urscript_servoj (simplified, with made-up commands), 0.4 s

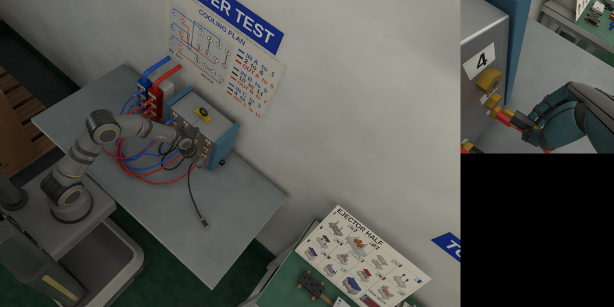R joints 3 36 -23 95 2 32 79, 535 -194 120, 31 33 -89, -3 -93 -36, 10, tips 11 28 105, 17 52 106, 3 49 106. Torso joints 576. Base. Camera -93 -570 1392, 50 19 -84, 61 -77 19
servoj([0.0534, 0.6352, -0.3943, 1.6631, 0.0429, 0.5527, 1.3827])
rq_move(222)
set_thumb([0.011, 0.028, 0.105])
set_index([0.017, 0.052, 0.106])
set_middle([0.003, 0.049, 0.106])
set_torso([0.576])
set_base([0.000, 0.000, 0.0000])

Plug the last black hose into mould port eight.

servoj([0.0370, 0.6685, -0.4120, 1.6062, 0.0412, 0.6131, 1.4245])
rq_move(255)
set_thumb([0.014, 0.045, 0.099])
set_index([0.018, 0.040, 0.102])
set_middle([0.003, 0.042, 0.103])
set_base([0.000, 0.000, -0.0001])
